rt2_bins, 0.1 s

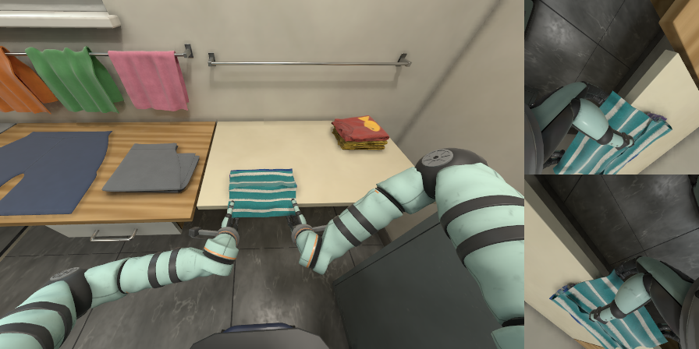R 510 -128 753, 99 14 0, 0 0 -100, 63, tips 12 1 105, 18 77 106, 3 77 105. L 511 71 752, 99 -14 0, 0 0 100, 63, tips 13 -1 105, 18 -77 105, 3 -77 105. Base. Head -3 34. Camera 204 -5 1272, 67 -4 -74, -5 -100 1

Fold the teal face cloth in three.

0 127 128 127 128 128 128 63 128 129 128 128 126 128 128 126 128 128 128 128 128 128 128 65 128 126 128 128 130 128 128 130 128 128 128 128 128 128
